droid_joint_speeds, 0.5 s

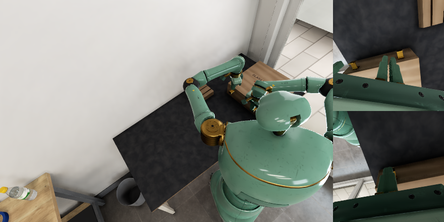R joints 103 4 -106 97 -112 86 -75, 405 44 148, 2 2 -100, 62 78 3, 0. L joints 93 36 -83 94 126 -116 28, 512 177 204, -1 0 -100, 92 38 -1, 6. Torso joints 332. Base. Camera -309 197 1203, 47 30 -83, 28 -94 -19

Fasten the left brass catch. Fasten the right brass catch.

[-0.12, -0.09, -0.09, -0.12, -0.05, -0.06, 0.01, 1.00, -0.06, 0.05, -0.09, -0.05, -0.17, 0.20, 0.45, 1.00, 0.000, 0.000, 0.000, 0.000]
